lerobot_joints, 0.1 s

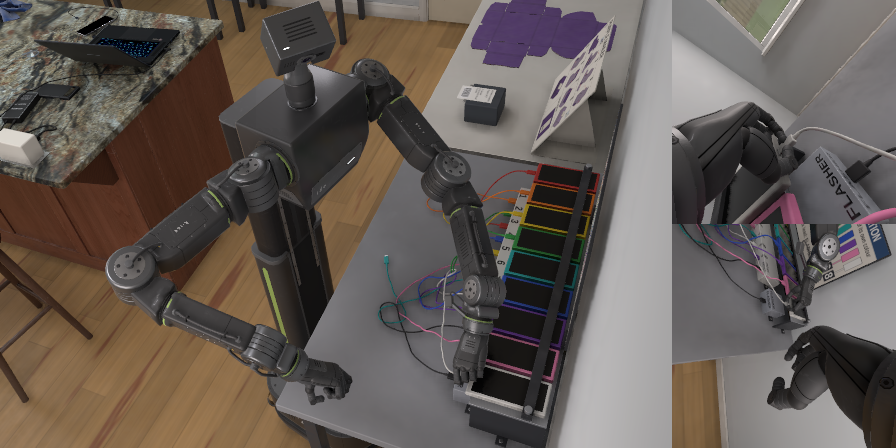R joints 95 103 -112 117 97 -36 -55, 404 -422 196, 28 -20 -94, 59 81 0, 16, tips 14 20 90, 14 59 91, 5 37 62, -8 33 56, -18 33 50. L joints 65 -10 -84 37 97 -38 -51, 574 -186 101, 12 -12 -98, -17 97 -14, 1, tips 16 -29 90, 16 -48 92, 6 -38 52, -9 -37 47, -18 -35 43. Torso joints 861. Base. Camera 918 -864 1370, -49 51 -71, 79 60 -11
{"right_j1.pos": 94.9, "right_j2.pos": 102.7, "right_j3.pos": -112.0, "right_j4.pos": 116.8, "right_j5.pos": 96.7, "right_j6.pos": -35.5, "right_j7.pos": -54.6, "right_grip.pos": 19, "right_thumb_x.pos": 13.7, "right_thumb_y.pos": 19.9, "right_thumb_z.pos": 90.4, "right_index_x.pos": 14.3, "right_index_y.pos": 59.4, "right_index_z.pos": 91.3, "right_middle_x.pos": 5.4, "right_middle_y.pos": 36.9, "right_middle_z.pos": 62.5, "right_ring_x.pos": -8.2, "right_ring_y.pos": 33.5, "right_ring_z.pos": 55.7, "right_little_x.pos": -18.2, "right_little_y.pos": 32.8, "right_little_z.pos": 49.7, "left_j1.pos": 65.5, "left_j2.pos": -10.2, "left_j3.pos": -84.3, "left_j4.pos": 36.8, "left_j5.pos": 97.2, "left_j6.pos": -37.7, "left_j7.pos": -50.6, "left_grip.pos": 2, "left_thumb_x.pos": 16.1, "left_thumb_y.pos": -29.1, "left_thumb_z.pos": 90.0, "left_index_x.pos": 15.7, "left_index_y.pos": -47.6, "left_index_z.pos": 91.7, "left_middle_x.pos": 5.5, "left_middle_y.pos": -38.5, "left_middle_z.pos": 52.5, "left_ring_x.pos": -8.7, "left_ring_y.pos": -36.9, "left_ring_z.pos": 46.9, "left_little_x.pos": -18.4, "left_little_y.pos": -35.5, "left_little_z.pos": 42.5, "t1.pos": 860.7, "forward.pos": 0.0, "left.pos": 0.0, "turn_left.pos": 0.0}

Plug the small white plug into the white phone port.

{"right_j1.pos": 94.9, "right_j2.pos": 102.3, "right_j3.pos": -112.1, "right_j4.pos": 116.5, "right_j5.pos": 96.7, "right_j6.pos": -35.5, "right_j7.pos": -54.5, "right_grip.pos": 19, "right_thumb_x.pos": 13.8, "right_thumb_y.pos": 20.0, "right_thumb_z.pos": 90.4, "right_index_x.pos": 14.3, "right_index_y.pos": 59.3, "right_index_z.pos": 91.2, "right_middle_x.pos": 5.4, "right_middle_y.pos": 37.0, "right_middle_z.pos": 61.7, "right_ring_x.pos": -8.2, "right_ring_y.pos": 33.5, "right_ring_z.pos": 55.8, "right_little_x.pos": -17.9, "right_little_y.pos": 32.7, "right_little_z.pos": 49.3, "left_j1.pos": 65.9, "left_j2.pos": -12.4, "left_j3.pos": -84.0, "left_j4.pos": 32.0, "left_j5.pos": 97.7, "left_j6.pos": -39.6, "left_j7.pos": -52.2, "left_grip.pos": 0, "left_thumb_x.pos": 14.2, "left_thumb_y.pos": -51.0, "left_thumb_z.pos": 76.0, "left_index_x.pos": 21.7, "left_index_y.pos": -23.6, "left_index_z.pos": 67.7, "left_middle_x.pos": 5.5, "left_middle_y.pos": -38.4, "left_middle_z.pos": 52.6, "left_ring_x.pos": -9.1, "left_ring_y.pos": -36.8, "left_ring_z.pos": 46.2, "left_little_x.pos": -18.4, "left_little_y.pos": -35.4, "left_little_z.pos": 41.8, "t1.pos": 860.7, "forward.pos": 0.0, "left.pos": 0.0, "turn_left.pos": 0.0}
